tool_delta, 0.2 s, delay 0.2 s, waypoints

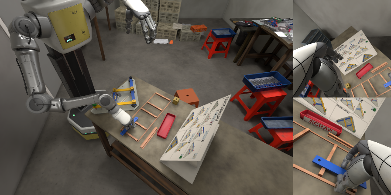R -85 806 478, 12 99 5, 78 -6 -62, 8, tips 17 34 122, 19 69 123, 7 49 68, -11 47 60. L -31 306 621, 0 100 0, -81 0 58, 104, tips 9 10 133, 25 -112 135, 6 -113 135, -11 -113 131. Base. Camera 822, 2 75 66, 100 -3 0

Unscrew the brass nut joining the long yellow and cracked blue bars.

R500500500500500500519t498486500i498513500m500498510r500497509 L501500500500500500500 B500500500
